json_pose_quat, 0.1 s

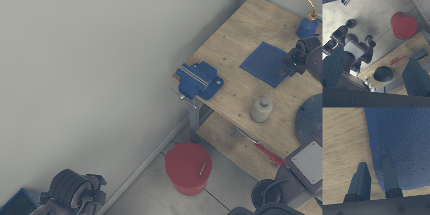R 468 -775 933, 11 -1 -99, 99 0 11, 22. L 608 131 1218, -1 0 -100, 58 -82 0, 94. Camera 320 45 2023, 37 -27 -89, -74 -67 -11
{"right": {"position": [0.468, -0.775, 0.933], "rotation": [0.041, 0.706, 0.707, 0.037], "gripper": 0.022}, "left": {"position": [0.608, 0.131, 1.218], "rotation": [0.000, -0.953, -0.302, 0.003], "gripper": 0.094}}

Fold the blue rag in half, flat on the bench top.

{"right": {"position": [0.467, -0.774, 0.912]}, "left": {"position": [0.608, 0.131, 1.219]}}
